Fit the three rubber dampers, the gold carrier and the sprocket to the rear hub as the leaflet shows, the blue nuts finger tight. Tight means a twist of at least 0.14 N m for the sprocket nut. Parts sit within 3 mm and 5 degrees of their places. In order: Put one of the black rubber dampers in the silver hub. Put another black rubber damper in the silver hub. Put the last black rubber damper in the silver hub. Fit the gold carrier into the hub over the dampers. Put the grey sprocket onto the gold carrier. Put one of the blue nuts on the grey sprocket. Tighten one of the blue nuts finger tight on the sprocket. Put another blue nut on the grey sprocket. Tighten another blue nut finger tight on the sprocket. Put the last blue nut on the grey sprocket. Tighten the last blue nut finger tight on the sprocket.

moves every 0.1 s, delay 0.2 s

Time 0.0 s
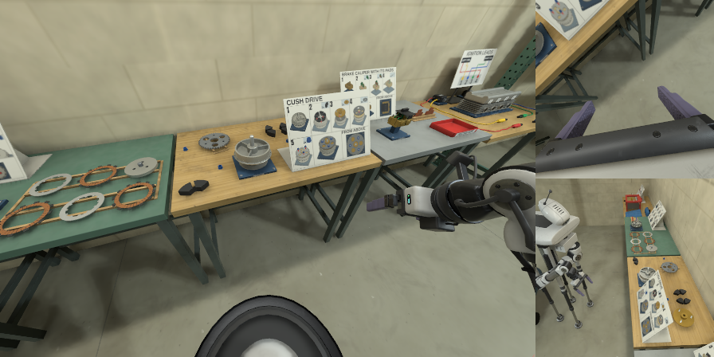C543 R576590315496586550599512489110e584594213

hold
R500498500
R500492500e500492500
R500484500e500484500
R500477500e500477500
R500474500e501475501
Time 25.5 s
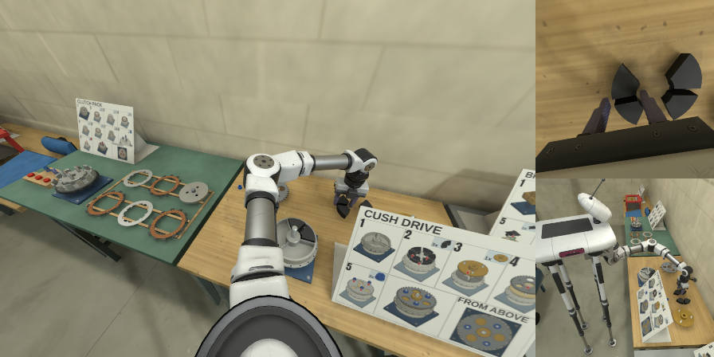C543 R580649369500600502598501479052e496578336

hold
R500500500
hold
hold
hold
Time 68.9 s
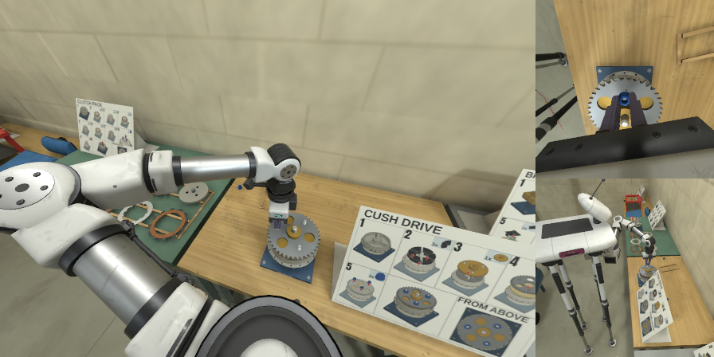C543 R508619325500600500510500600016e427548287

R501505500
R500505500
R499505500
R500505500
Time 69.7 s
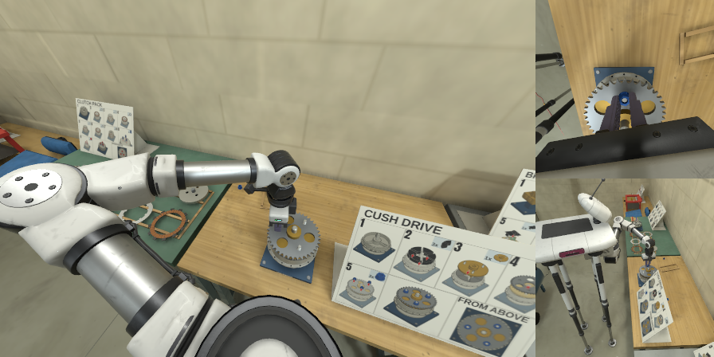C543 R508623325500600501510499600016e427549288

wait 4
R500500500500524500500
R500500500500549500500
R500500500500558500500
R500500501500558500500
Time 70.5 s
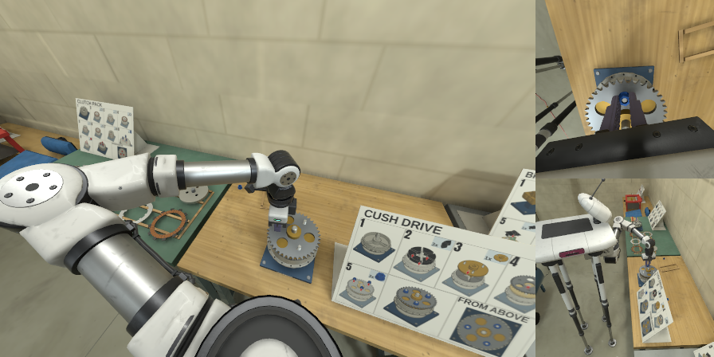C543 R508623325499600501524499597016e427551288

R500500501500558500500e497520505
R500500500500558500500
R500500500500558500500
R500500500500558501500
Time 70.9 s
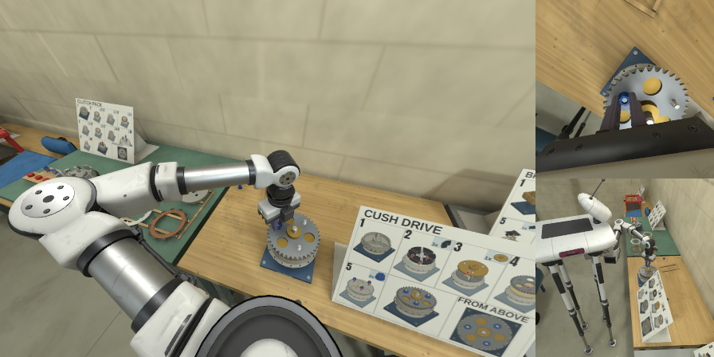C543 R508623325500600501589500545016e425559290

R500500501500558500500
R501500501500555500500
R501500500500542500500e501512504
R501500500500528500500
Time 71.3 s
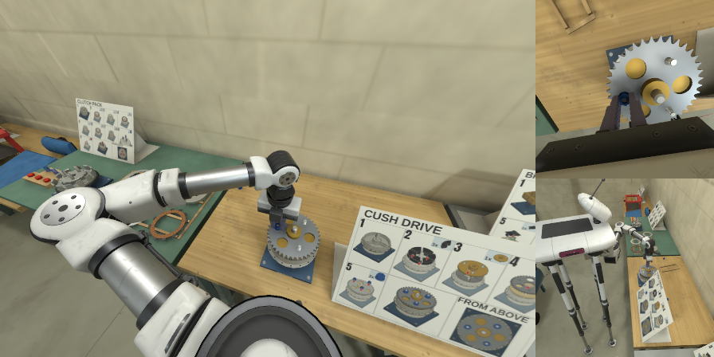C543 R508623325500600501592501460016e424565291

R501500500500521500500
R501500500500519500500
R501500500500519500500
R501500500500522500500
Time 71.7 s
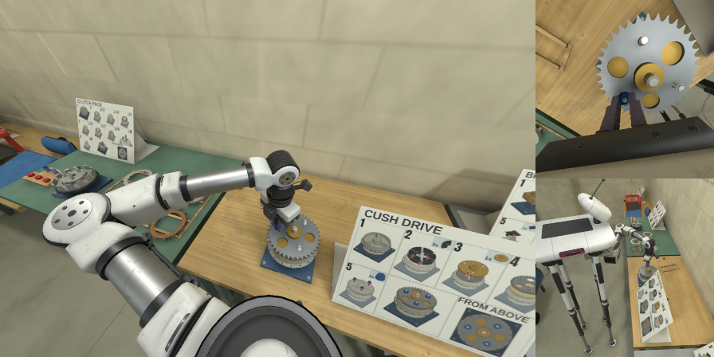C543 R508623326499600501562501421016e424569292

R501500500500535500500
R501500500500550500500
R501501500500557500500
R501501500500558500500
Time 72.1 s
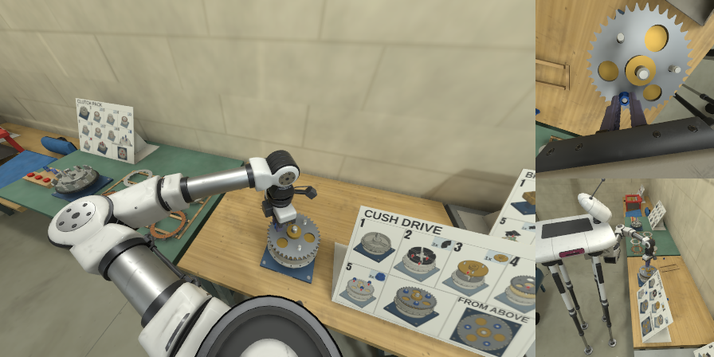C543 R508623326499600501528501404016e424572293

R501501500500558500500e501514503
R501501499500558500500e501510502
R501500499500558500500e501495500
R501501499500558500500
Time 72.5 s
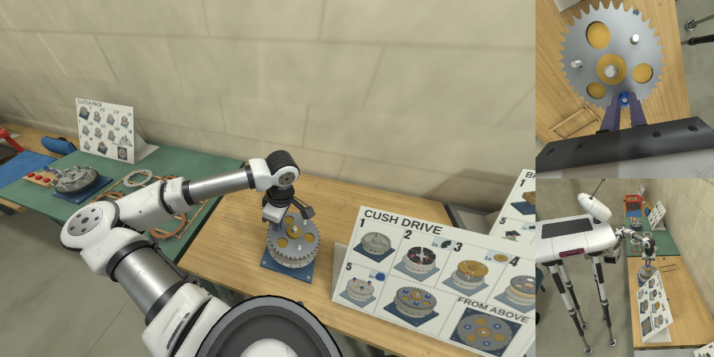C543 R508623326499600501445501416016e424577294

R501501499500559500500
R501501499500559500500
R501500499500558500500e500493499
R501501499500554501510e500485499
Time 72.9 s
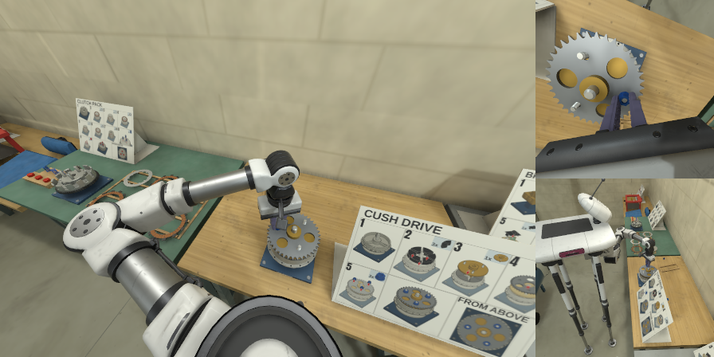C543 R508623326499600501401500488016e425578294

R500501499500534501500
R500500499499513500500
R500500500
R500500501500496500500
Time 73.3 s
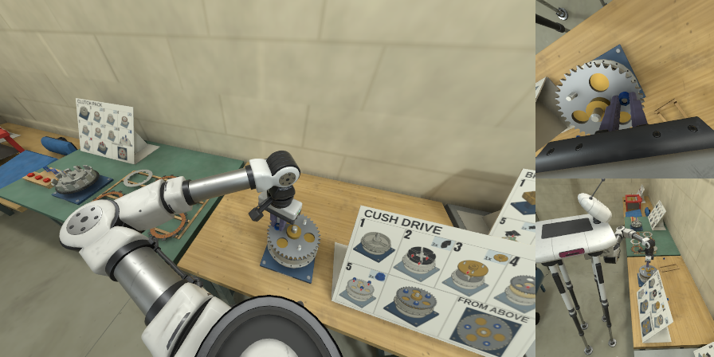C543 R508623326499600501418499557024e424575293

R500500500501475500500
R500500500501453500500
R500500500500444500500
R500500500500442500500
